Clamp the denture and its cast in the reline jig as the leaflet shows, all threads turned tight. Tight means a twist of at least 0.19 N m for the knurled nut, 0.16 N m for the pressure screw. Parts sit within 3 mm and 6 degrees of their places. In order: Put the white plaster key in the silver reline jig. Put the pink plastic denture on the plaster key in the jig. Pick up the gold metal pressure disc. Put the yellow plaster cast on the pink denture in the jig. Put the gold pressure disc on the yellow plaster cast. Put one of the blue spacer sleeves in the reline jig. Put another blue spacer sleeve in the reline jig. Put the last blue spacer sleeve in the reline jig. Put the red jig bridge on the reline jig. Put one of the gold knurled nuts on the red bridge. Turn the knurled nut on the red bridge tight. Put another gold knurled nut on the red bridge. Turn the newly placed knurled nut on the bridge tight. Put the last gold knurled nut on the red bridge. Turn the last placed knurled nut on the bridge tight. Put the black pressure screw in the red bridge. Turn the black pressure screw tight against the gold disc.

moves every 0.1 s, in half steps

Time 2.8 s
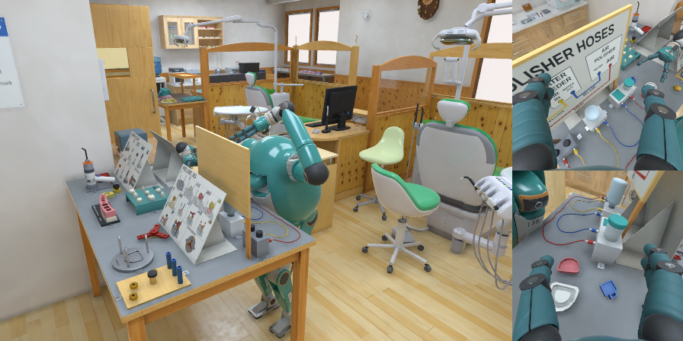C520 R428666691551540423427472437126t500425646i512574647m488574647e434680789 L482596613415552508517513598126t500575645i512426647m488426647e556617560

hold
Re500484510
Re501458526
Re502440534
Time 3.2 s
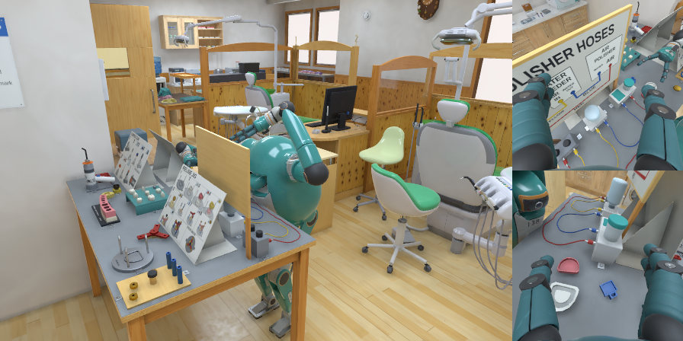C520 R428666691551540424427472437126t500425646i512574647m488574647e434676792 L482596613415552508517513598126t500575645i512426647m488426647e556618560

R500500502e501434530
Re503434528
R500502500e501450518
Re501476508
